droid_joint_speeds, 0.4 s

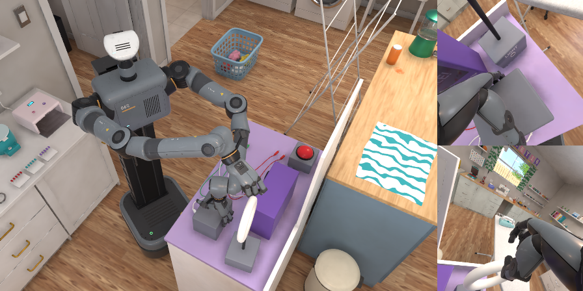R joints 100 14 -49 37 -131 68 -140, 739 129 1331, 22 11 -97, 97 6 23, 16, tips 17 24 108, 26 69 109, 6 44 75, -13 40 67. L joints 75 42 -88 69 -90 69 -107, 559 69 958, -50 -30 -81, -69 -42 59, 96, tips 17 35 108, 31 -125 110, 6 -126 111, -20 -127 107. Torso joints 783. Base. Camera 1239 -350 2421, -52 35 -78, 55 83 1

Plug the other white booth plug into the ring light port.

[0.00, -0.01, 0.00, -0.02, 0.00, -0.01, -0.01, 0.83, 0.000, 0.000, 0.000, 0.000, 0.000, 0.000, 0.000, 0.000, 0.000, 0.000, 0.000, 0.000, 0.19, 0.17, 0.10, 0.16, 0.10, 0.23, 0.00, 0.00, 0.000, 0.000, 0.000, 0.001, -0.011, -0.006, 0.000, -0.008, -0.004, 0.001, -0.006, -0.003, 0.000, 0.000, 0.000, 0.000]
